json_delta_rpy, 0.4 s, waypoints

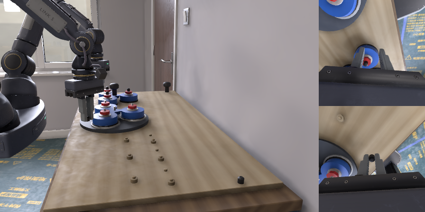R 375 -244 103, 0 -1 -100, -73 -68 0, 14. L 395 161 118, 0 0 -100, -90 44 -1, 35. Base. Camera 448 -1061 358, 18 95 -27, 98 -19 0

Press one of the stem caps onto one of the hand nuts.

{"right": {"position": {"x": 45.0, "y": 114.2, "z": 41.4}, "rotation": {"roll": 0.5, "pitch": 0.1, "yaw": 22.5}, "grip": 0.00}, "left": {"position": {"x": -36.1, "y": 150.2, "z": -10.7}, "rotation": {"roll": 0.0, "pitch": 0.3, "yaw": 17.0}}, "base": {"forward": -0.1, "left": 0.0, "turn_left": 0.0}}
